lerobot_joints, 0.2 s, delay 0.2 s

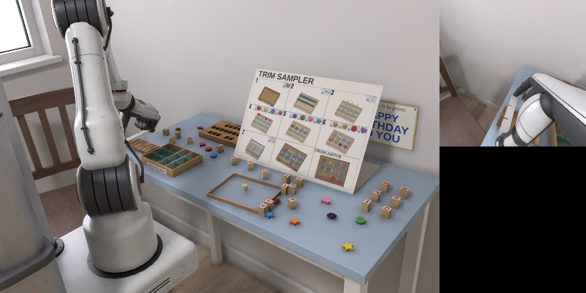R joints -54 16 118 -77 19 119, 456 499 48, -2 39 -92, 100 5 1, 79, tips 22 -2 177, 21 134 179, 9 64 89, -14 61 79, -31 59 72. Torso joints 418. Base. Camera -289 -693 623, 63 64 -43, 68 -73 -8
{"j1.pos": -54.1, "j2.pos": 15.9, "j3.pos": 118.1, "j4.pos": -76.8, "j5.pos": 19.3, "j6.pos": 119.3, "grip.pos": 58, "thumb_x.pos": 21.6, "thumb_y.pos": -1.7, "thumb_z.pos": 177.0, "index_x.pos": 21.2, "index_y.pos": 134.1, "index_z.pos": 178.6, "middle_x.pos": 9.3, "middle_y.pos": 63.7, "middle_z.pos": 88.8, "ring_x.pos": -14.1, "ring_y.pos": 60.8, "ring_z.pos": 79.4, "little_x.pos": -31.1, "little_y.pos": 59.2, "little_z.pos": 71.9, "t1.pos": 417.9, "forward.pos": 0.0, "left.pos": 0.0, "turn_left.pos": 0.0}

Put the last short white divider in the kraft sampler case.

{"j1.pos": -57.9, "j2.pos": 19.1, "j3.pos": 108.9, "j4.pos": -60.8, "j5.pos": 38.0, "j6.pos": 87.6, "grip.pos": 47, "thumb_x.pos": 21.6, "thumb_y.pos": 4.8, "thumb_z.pos": 177.8, "index_x.pos": 21.5, "index_y.pos": 127.6, "index_z.pos": 179.6, "middle_x.pos": 9.3, "middle_y.pos": 63.7, "middle_z.pos": 88.7, "ring_x.pos": -14.6, "ring_y.pos": 60.5, "ring_z.pos": 79.5, "little_x.pos": -30.4, "little_y.pos": 58.9, "little_z.pos": 72.4, "t1.pos": 417.9, "forward.pos": 0.2, "left.pos": 0.1, "turn_left.pos": 0.0}
